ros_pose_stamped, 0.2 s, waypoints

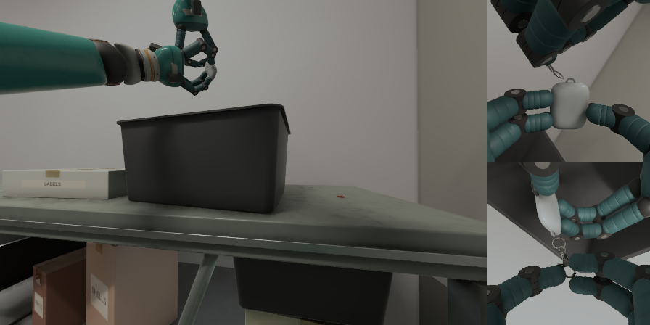R 621 -275 383, 33 -36 -87, 26 92 -29, 2, tips 0 -11 130, 12 8 131, -12 8 131. L 568 -285 357, 0 -95 30, -85 17 51, 29, tips 0 24 130, 12 -22 131, -12 -22 131. Camera 170 -59 100, 76 -65 1, -65 -76 0
right_pose: {position: {x: 0.6212, y: -0.2746, z: 0.3832}, orientation: {x: 0.101, y: 0.962, z: -0.170, w: 0.187}}
right_gripper: {position: 0.0021}
right_thumb: {thumb_x: 0.0000, thumb_y: -0.0114, thumb_z: 0.1299}
right_index: {index_x: 0.0115, index_y: 0.0081, index_z: 0.1309}
right_middle: {middle_x: -0.0115, middle_y: 0.0076, middle_z: 0.1307}
left_pose: {position: {x: 0.5675, y: -0.2852, z: 0.3568}, orientation: {x: 0.515, y: -0.286, z: 0.389, w: 0.708}}
left_gripper: {position: 0.0287}
left_thumb: {thumb_x: 0.0000, thumb_y: 0.0241, thumb_z: 0.1298}
left_index: {index_x: 0.0115, index_y: -0.0218, index_z: 0.1312}
left_middle: {middle_x: -0.0115, middle_y: -0.0217, middle_z: 0.1311}

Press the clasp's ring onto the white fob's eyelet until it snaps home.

right_pose: {position: {x: 0.6198, y: -0.2747, z: 0.3827}, orientation: {x: 0.101, y: 0.962, z: -0.169, w: 0.187}}
right_gripper: {position: 0.0003}
right_thumb: {thumb_x: 0.0000, thumb_y: -0.0058, thumb_z: 0.1266}
right_index: {index_x: 0.0115, index_y: 0.0030, index_z: 0.1277}
right_middle: {middle_x: -0.0115, middle_y: 0.0040, middle_z: 0.1289}
left_pose: {position: {x: 0.5673, y: -0.2852, z: 0.3572}, orientation: {x: 0.515, y: -0.286, z: 0.388, w: 0.709}}
left_gripper: {position: 0.0140}
left_thumb: {thumb_x: 0.0000, thumb_y: 0.0116, thumb_z: 0.1222}
left_index: {index_x: 0.0115, index_y: -0.0141, index_z: 0.1277}
left_middle: {middle_x: -0.0115, middle_y: -0.0143, middle_z: 0.1284}
